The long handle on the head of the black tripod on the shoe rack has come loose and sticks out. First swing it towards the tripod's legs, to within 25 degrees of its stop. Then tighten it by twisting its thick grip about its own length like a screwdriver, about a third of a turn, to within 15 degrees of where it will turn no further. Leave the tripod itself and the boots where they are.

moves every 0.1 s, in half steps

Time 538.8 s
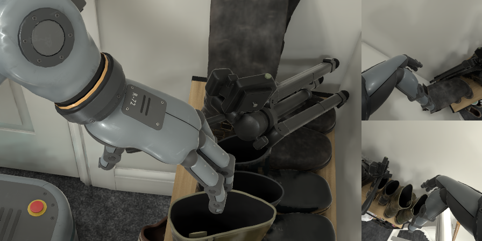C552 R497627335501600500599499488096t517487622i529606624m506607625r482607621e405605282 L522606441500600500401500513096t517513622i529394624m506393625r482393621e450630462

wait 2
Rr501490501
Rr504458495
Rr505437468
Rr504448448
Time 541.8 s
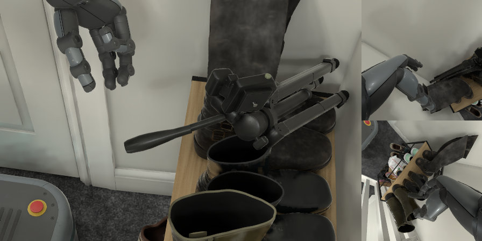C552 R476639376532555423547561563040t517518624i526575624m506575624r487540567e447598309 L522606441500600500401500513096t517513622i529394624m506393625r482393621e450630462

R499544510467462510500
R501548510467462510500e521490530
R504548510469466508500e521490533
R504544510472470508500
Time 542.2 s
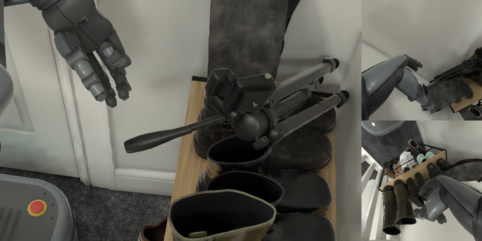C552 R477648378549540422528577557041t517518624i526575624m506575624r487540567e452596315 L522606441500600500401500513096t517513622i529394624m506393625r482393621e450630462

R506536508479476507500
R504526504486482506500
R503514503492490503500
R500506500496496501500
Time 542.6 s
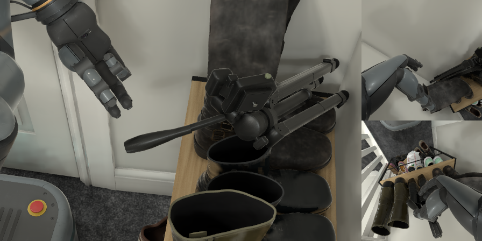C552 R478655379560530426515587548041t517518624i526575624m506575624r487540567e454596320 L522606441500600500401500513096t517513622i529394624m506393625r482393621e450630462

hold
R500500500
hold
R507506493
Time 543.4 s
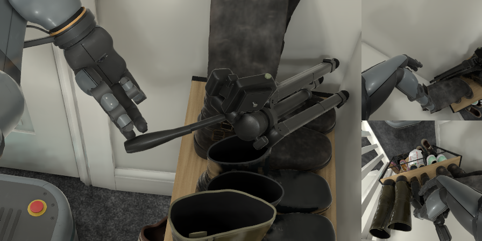C552 R485660372560531426514587547040t517519623i526575624m506575624r487540567e452595315 L522606441500600500401500513096t517513622i529394624m506393625r482393621e450630462

R525516469
R513506482i500496500m500496500
Rt500504499i500499500m500499500
R500500500t501513497i500494499m500494499r500500497
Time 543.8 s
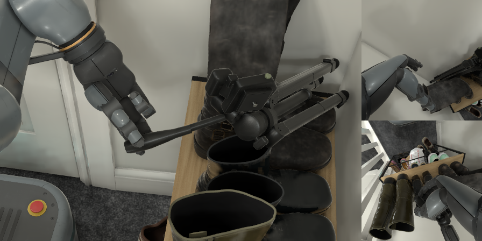C552 R487662369560531426514587547030t517525623i526571624m506571624r487540567e450594312 L522606441500600500401500513096t517513622i529394624m506393625r482393621e450630462

Rt500503500i500499500m500499500r500500499
R500500500500502500500t501509498i500495499m500495499r500500498
Rt499494502i500498501m500497501r500500502
hold
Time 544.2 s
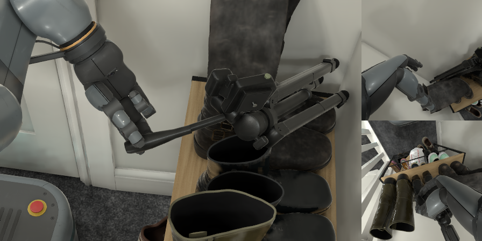C552 R488662369559531425514587547022t517528623i525566624m506566624r487540566e451594312 L522606441500600500401500513096t517513622i529394624m506393625r482393621e450630462

Ri500498501m500497501
Rt500497500i500495500m500495500
Ri499494500m500500499
Ri499494500m500501500
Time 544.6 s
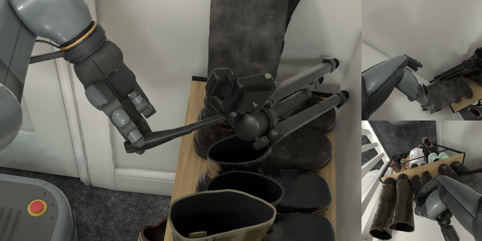C552 R487662369559531425514587547023t517524624i525562625m506564624r487540567e451594312 L522606441500600500401500513096t517513622i529394624m506393625r482393621e450630462

Rt501508499i500497499m500497499r500500499
Rt502521495i499492497m500490497r500500497
Rt503531490i499487494m500485494
Rt502522493i499489496m500490496r500500497
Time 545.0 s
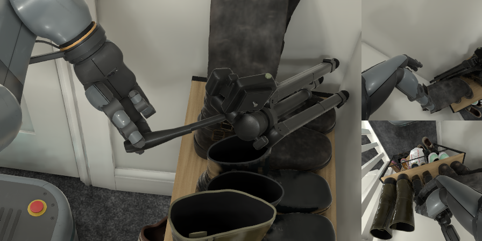C552 R487662368559531425514587547015t517529623i525561624m506561624r487540564e450594312 L522606441500600500401500513096t517513622i529394624m506393625r482393621e450630462

Ri499489496m500490496r500500497
Rt502521493i499488496r500500497
Rt502522493m500489496r500500497
Rt502523492r500500497
Ri499487495
Rt503524491m500488495r500501497
R500504503503500497500t503525491
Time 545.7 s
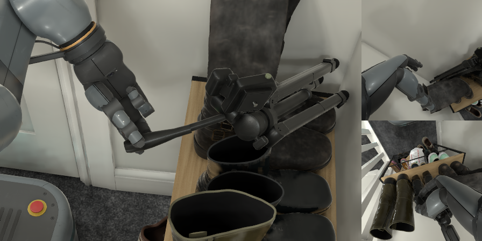C552 R487662369559531426514587547015t517529623i525560624m506561624r487541558e450594312 L522606441500600500401500513096t517513622i529394624m506393625r482393621e450630462

R503512506508502492500i499486495
R504522510517504483500t503526490m500487494r500501499
R507530513523504477500t503528489i499485494
R510534516527504473500m500486494r500501499
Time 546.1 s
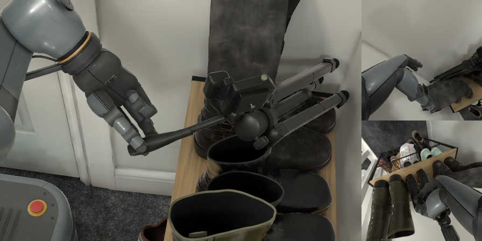C552 R489667371562533428527577558015t517529623i525560624m506561624r487542557e449598311 L522606441500600500401500513096t517513622i529394624m506393625r482393621e450630462

R510534518528504472500t503529489
R514532520527504473500t503529488m500486493
R516530521527506473500t503530488i499484494
R516528521527506473500e490528507
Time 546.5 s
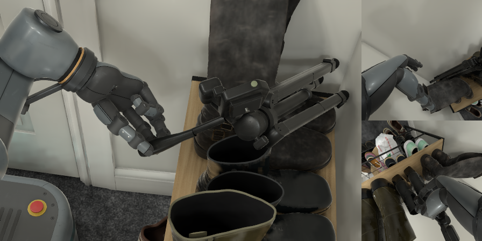C552 R492674375565534432544556570015t517529623i525560624m506561624r486542556e445605311 L522606441500600500401500513096t517513622i529394624m506393625r482393621e450630462

R517526523528504472500e490526510
R518524524528504472500
R521522524527504473500
R523520525527504473500
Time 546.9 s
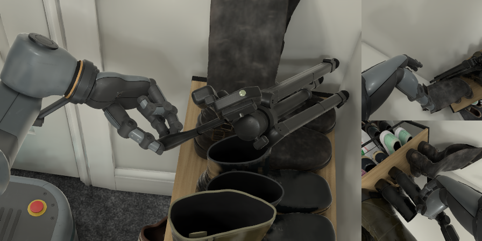C552 R496678380570533436554534577015t517529623i525560624m506561624r486542556e443612314 L522606441500600500401500513096t517513622i529394624m506393625r482393621e450630462

R524516527528504475500
R523514525528502475500
R523510523528498475500
R518508518528492475500e499510510
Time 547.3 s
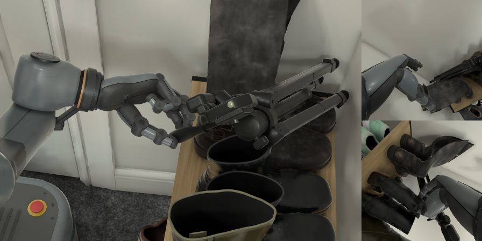C552 R501681386576532443559502580015t517529623i525560625m506561624r486542556e440618318 L522606441500600500401500513096t517513622i529394624m506393625r482393621e450630462

R511506511527486476500
R507504504524478479500
R501502499520472483500
R497502494518470484500
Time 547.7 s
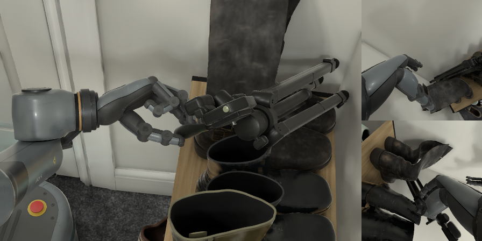C552 R503682388589527462544480588015t516530623i525560625m506561624r486542556e440617316 L522606441500600500401500513096t517513622i529394624m506393625r482393621e450630462

R499502493518468484500
R499502493518468484500
R499502493517468486500e511480494
R499502493517468486500
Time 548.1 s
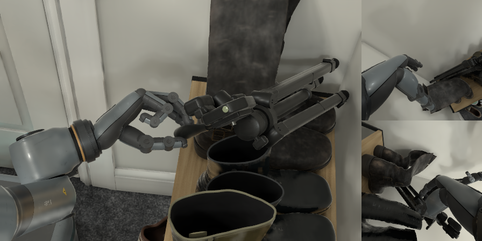C552 R502682388597521485522466591015t516530623i525560625m506561624r486542556e441613313 L522606441500600500401500513096t517513622i529394624m506393625r482393621e450630462

R499502493520470486500
R500502494520470486500
R500502494518468484500
R500502494518468484500
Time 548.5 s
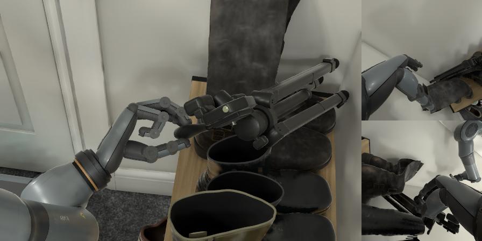C552 R502682387599508513492451587015t516530623i525560625m506561624r486542556e443613315 L522606441500600500401500513096t517513622i529394624m506393625r482393621e450630462

R500502494518470484500
R500502494516474487500
R501502496513478490500
R500500497508486492500
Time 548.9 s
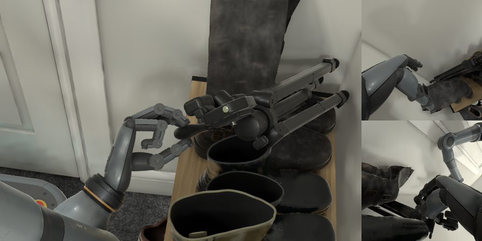C552 R502682387595498531474443578015t516530623i525560625m506561624r486542556e443617321 L522606441500600500401500513096t517513622i529394624m506393625r482393621e450630462

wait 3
Rt503521493i499489496m500489496
Rt501506499i500497499m500497499
Rt500499500i500501500m500501500
Rt500499500i500501500m500501500
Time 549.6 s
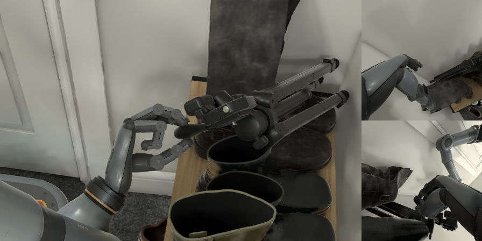C552 R502682387594496532471443577018t517528624i525562625m506562624r486542556e443618322 L522606441500600500401500513096t517513622i529394624m506393625r482393621e450630462

Rt500499500i500502500m500502500
Rt500498500i500502500m500502500
R500500500t500495500i501508500m500506500r500499502
Rt500494500m500507500r500499505
Rt500497500r500498508
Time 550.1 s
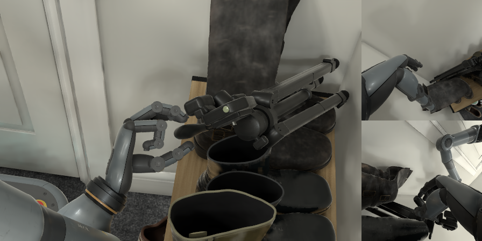C552 R502682387594496532471443577031t517522624i526570625m506569624r487541559e443618322 L522606441500600500401500513096t517513622i529394623m506393625r482393621e450630462

hold
R500500500499502501500t500501500r500499505
R500500503494510506500r500500503
R500498503489520511500
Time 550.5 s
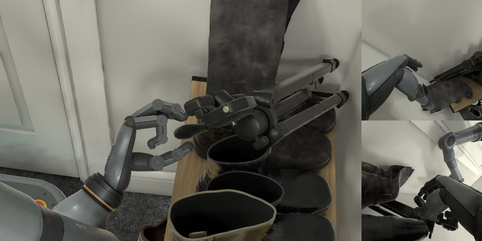C552 R502682387596498530474444579032t517523624i526571625m506571625r487540566e443617321 L522606441500600500401500513096t517513622i529394624m506393625r482393621e450630462

R499496504484526513500e506476475
R497496506483530514500
R499498507482530516500
R500498506482530516500
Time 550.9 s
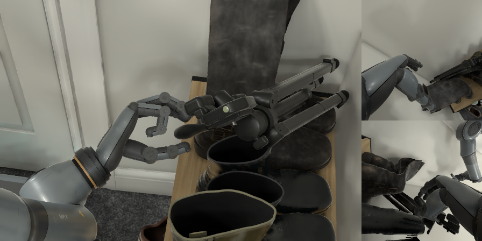C552 R502682387599512505501454589032t517523624i526571625m506571625r487540566e443613315 L522606441500600500401500513096t517513622i529394624m506393625r482393621e450630462

R500496506482530516500
R500496506482532516500
R500498506482532516500
R501500507482530516500e494512506
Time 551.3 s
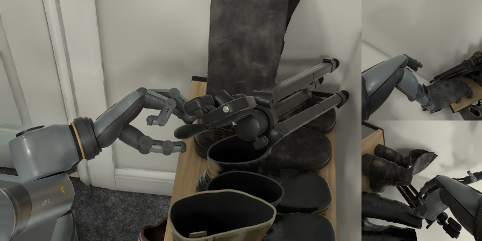C552 R503682388595523479528469591032t517523624i526571625m506571625r487540566e441614313 L522606441500600500401500513096t517513622i529394624m506393625r482393621e450630462

R501498507482530516500
R503498506482532516500
R503498506482532516500
R501498507482530516500
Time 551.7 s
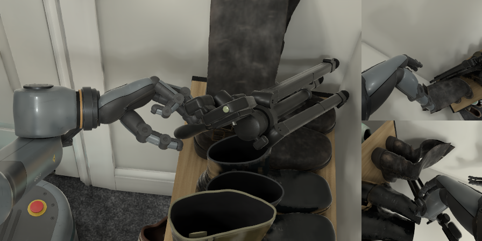C552 R503682388584530454551486585032t517523624i526571625m506571625r487540566e439618316 L522606441500600500401500513096t517513622i529394624m506393625r482393621e450630462

R503498506484528513500
R504500504487522510500e503514531
R501500501492512506500
hold
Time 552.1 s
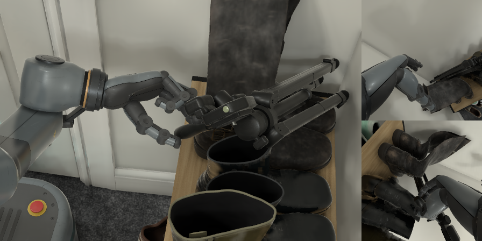C552 R503682388575530441562496578032t517523624i526571625m506571625r487540566e439621322 L522606441500600500401500513096t517513622i529394624m506393625r482393621e450630462

hold
Rt500503500i500496500m500497500
Rt500505500i499494500m500495500
Ri499494500m500495500
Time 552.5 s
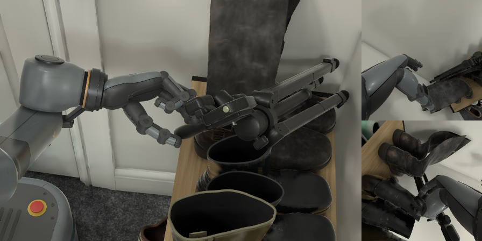C552 R503682388575530442562496578027t517525624i525568625m506568625r487540566e439621322 L522606441500600500401500513096t517513622i529394624m506393625r482393621e450630462

Rt500504500i499494500m500495500
Rt500504500i499494500m500495500
Rt500499500i499494500m500495500
Ri500497500m500495500
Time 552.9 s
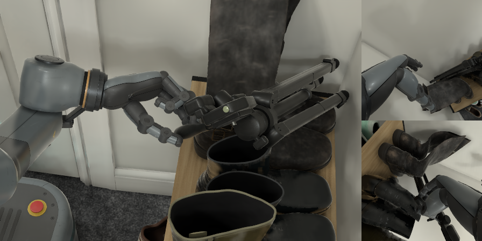C552 R503682388575530442562496578019t517528624i525562626m506563625r487540566e439621322 L522606441500600500401500513096t517513622i529394624m506393625r482393621e450630462

Rt501508498i500495498m500497498
Rt502522494i499490496m500492496r500500498
R499500499t503533488i499485494m500488494r500500497
Rt503532487i499484494m500487494
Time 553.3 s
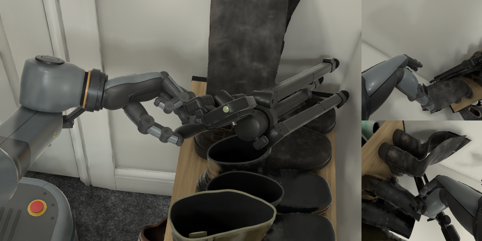C552 R503682388575530442562496578015t517530623i525560625m506562624r487540565e439621322 L522606441500600500401500513096t517513622i529394624m506393625r482393621e450630462

R497500500504492496500t504532487i499483493m500485493r500500497
R496500499511482492500t504531487r500500497
R497498497516476487500
R496500496517472486500r500500497
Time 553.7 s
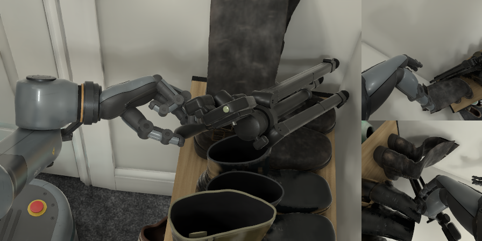C552 R503682388584529455551485585015t517530623i525560625m506562624r487540561e439619318 L522606441500600500401500513096t517513622i529394624m506393625r482393621e450630462

R496500496518468484500
R496500496518468484500
R496500493518468484500r500501498e510478487
R496500493518470484500e513480493
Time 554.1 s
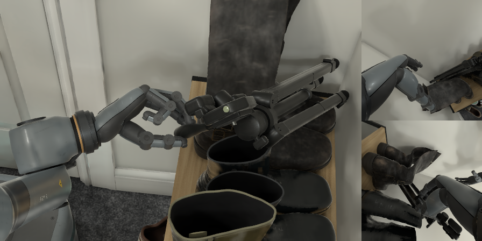C552 R503682388595523480526468591015t517530623i525560625m506562624r487541558e440615313 L522606441500600500401500513096t517513622i529394624m506393625r482393621e450630462

R497500494518470484500
R497500494518468484500r500501499
R497500494518468484500
R497502494518470484500
